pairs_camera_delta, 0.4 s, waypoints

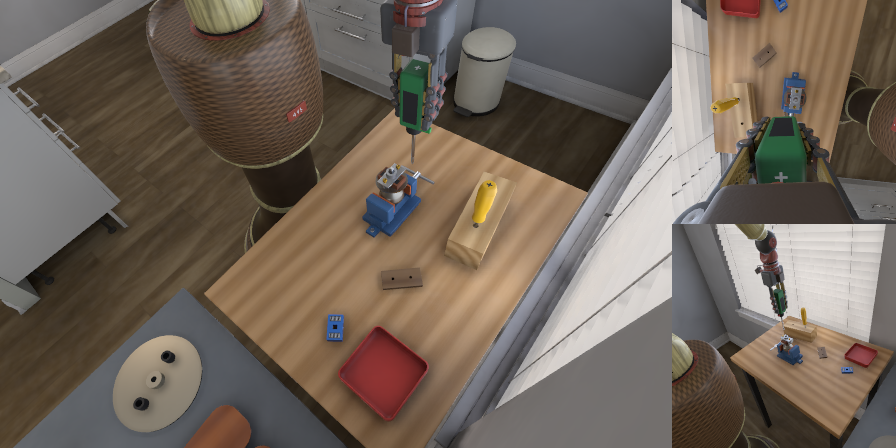R 134 -195 650, 14 55 82, -83 -38 40, 42. Camera 737, -13 -54 -83

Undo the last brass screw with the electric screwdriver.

position x=+101 y=+30 z=+5 rotation rx=+0.0 ry=+0.1 rz=-0.2 grip=-10
